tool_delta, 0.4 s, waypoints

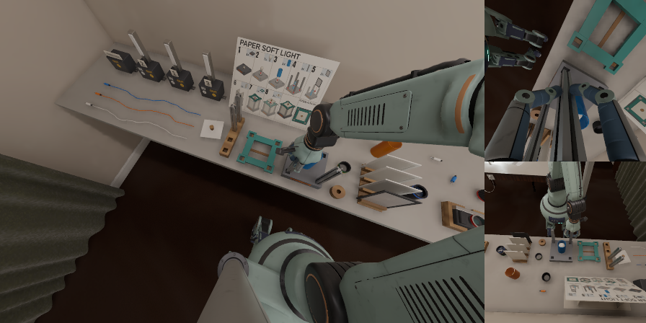R 199 548 213, 0 100 0, 36 0 93, 16, tips 0 -14 145, 15 8 146, -15 8 146. Base. Camera 702, 0 93 36, 100 0 0

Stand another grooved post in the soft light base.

R500500502500500499486t500509495i482494491m518495491 B500500500
